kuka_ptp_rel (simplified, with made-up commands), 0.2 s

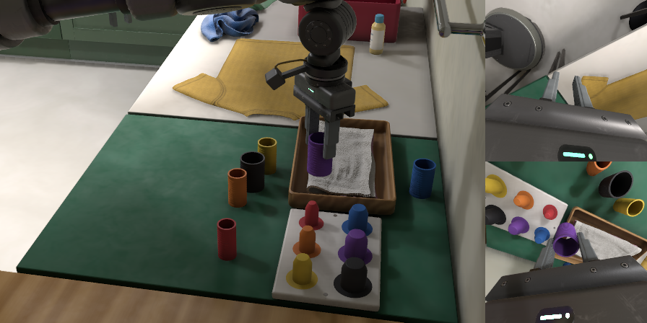R joints 106 39 -122 75 -72 17 125, 598 -410 141, 0 0 -100, 0 100 0, 42. L joints 114 32 -115 118 -70 12 93, 470 230 182, 0 0 -100, 98 17 0, 27. Torso joints 687. Camera 28 -1213 716, 39 75 -53, 88 -47 -1

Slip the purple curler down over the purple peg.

R: PTP_REL {A1 0.39, A2 3.48, A3 -1.53, A4 -3.15, A5 -0.33, A6 0.73, A7 -6.61}
R: GRIP(37.2)
L: PTP_REL {A1 0.01, A2 0.05, A3 0.00, A4 0.05, A5 0.00, A6 -0.02, A7 0.00}
